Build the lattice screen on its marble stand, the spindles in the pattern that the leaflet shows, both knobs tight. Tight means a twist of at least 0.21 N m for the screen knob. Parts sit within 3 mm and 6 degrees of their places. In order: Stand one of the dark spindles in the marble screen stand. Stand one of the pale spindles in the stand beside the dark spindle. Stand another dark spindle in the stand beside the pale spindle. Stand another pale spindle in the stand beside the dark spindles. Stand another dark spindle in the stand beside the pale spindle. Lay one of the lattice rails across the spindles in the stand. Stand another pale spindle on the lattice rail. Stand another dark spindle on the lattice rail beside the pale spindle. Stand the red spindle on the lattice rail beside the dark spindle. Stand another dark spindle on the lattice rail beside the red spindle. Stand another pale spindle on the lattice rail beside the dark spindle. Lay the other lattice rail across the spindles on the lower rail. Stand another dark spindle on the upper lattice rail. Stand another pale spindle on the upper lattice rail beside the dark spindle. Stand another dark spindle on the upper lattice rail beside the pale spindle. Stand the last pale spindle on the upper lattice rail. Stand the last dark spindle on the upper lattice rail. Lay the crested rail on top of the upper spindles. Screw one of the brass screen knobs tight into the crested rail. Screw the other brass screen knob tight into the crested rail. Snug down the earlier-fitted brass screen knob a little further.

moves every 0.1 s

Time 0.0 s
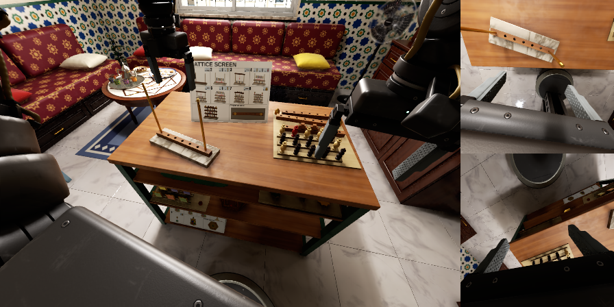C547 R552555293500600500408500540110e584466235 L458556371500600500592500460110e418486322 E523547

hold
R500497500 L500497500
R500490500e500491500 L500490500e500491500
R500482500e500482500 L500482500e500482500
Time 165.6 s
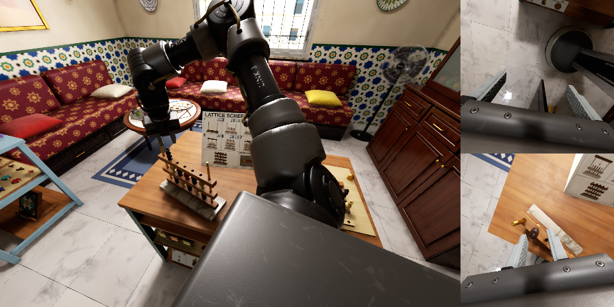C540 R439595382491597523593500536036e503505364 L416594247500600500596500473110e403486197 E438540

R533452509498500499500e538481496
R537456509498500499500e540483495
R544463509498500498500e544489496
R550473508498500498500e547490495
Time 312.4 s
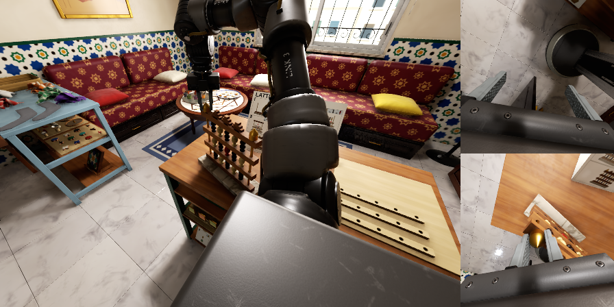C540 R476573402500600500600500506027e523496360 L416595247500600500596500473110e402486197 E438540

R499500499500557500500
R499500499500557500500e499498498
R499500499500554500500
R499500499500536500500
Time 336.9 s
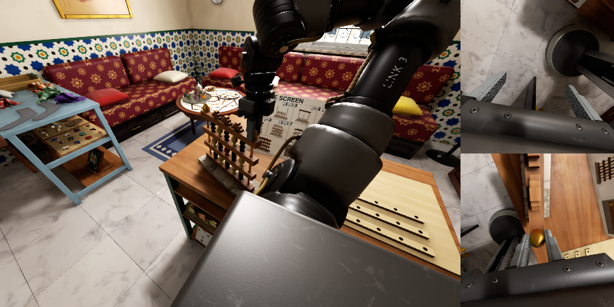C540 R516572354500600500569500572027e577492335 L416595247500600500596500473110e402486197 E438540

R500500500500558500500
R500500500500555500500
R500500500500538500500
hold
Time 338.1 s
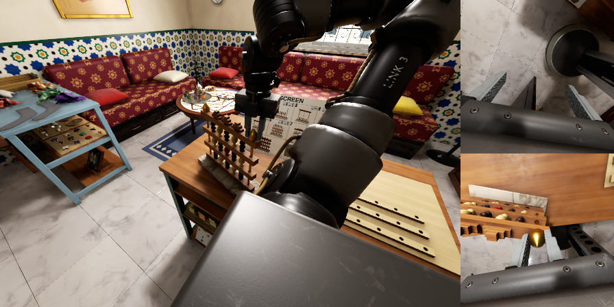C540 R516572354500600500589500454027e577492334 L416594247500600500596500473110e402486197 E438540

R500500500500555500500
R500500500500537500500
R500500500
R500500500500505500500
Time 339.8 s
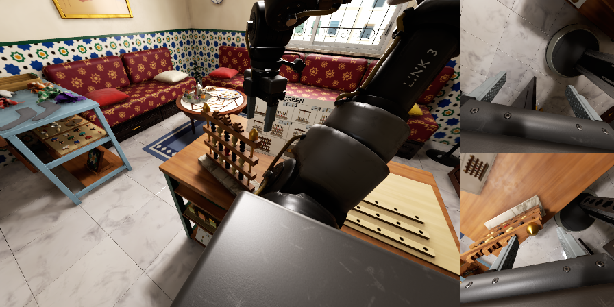C540 R519560351500600500546500411071e577486324 L416594247500600500596500473110e402486197 E438540

R525471471500500500509e522500464
R524481473e522507476
R518488481e516509488
R509494490e508505496
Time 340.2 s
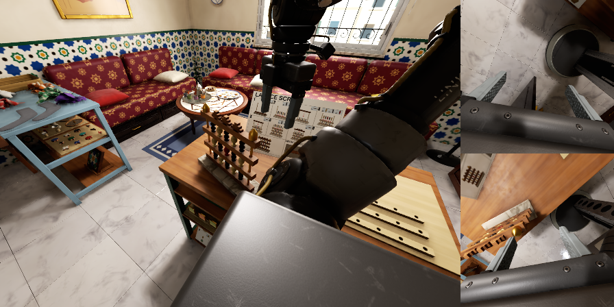C540 R527550341500600500546501411080e585487313 L416594247500600500596500473110e402486197 E438540

hold
hold
hold
hold
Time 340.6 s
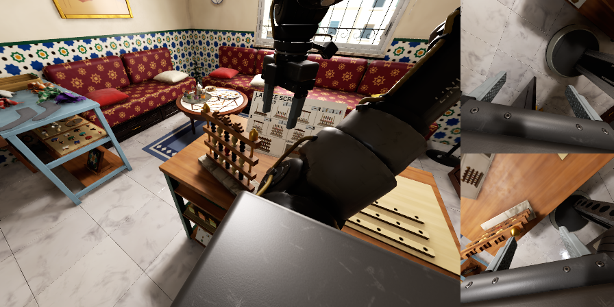C540 R528550341500600500546500411080e586488313 L416595247500600500596500473110e402486197 E438540

hold
hold
hold
hold
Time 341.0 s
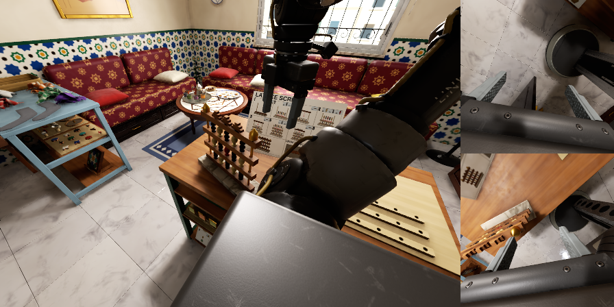C540 R528550341500600500546500411080e586488313 L416595247500600500596500473110e402486197 E438540

hold
hold
hold
hold
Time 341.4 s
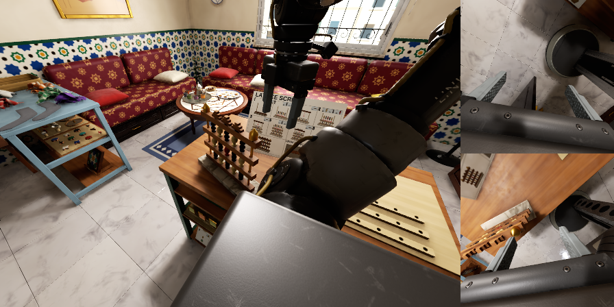C540 R528550341500600500546500411080e586488313 L416595247500600500596500473110e402486197 E438540

done
